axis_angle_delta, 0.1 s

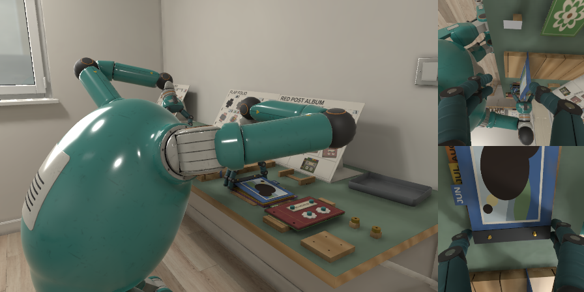R 376 -60 25, -2 2 -100, -100 4 2, 126, tips 0 -75 145, 12 74 147, -12 74 146. L 307 269 148, -3 -64 -77, 100 -4 0, 62, tips 0 40 146, 12 -39 147, -12 -39 147. Base. Camera -255 -822 378, 55 80 -24, 83 -56 0

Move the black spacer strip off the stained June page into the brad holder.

right position: -0.1 -0.1 0.2; rotation: 0.90 -0.39 -0.22 1.1; thumb: 0.0 0.0 0.0; index: 0.0 0.0 0.0; middle: 0.0 0.0 0.0
left position: 0.0 0.0 0.0; gripper: 6.2; thumb: 0.0 0.0 0.0; index: 0.0 0.0 0.0; middle: 0.0 0.0 0.0
base: 0.0 0.0 0.0
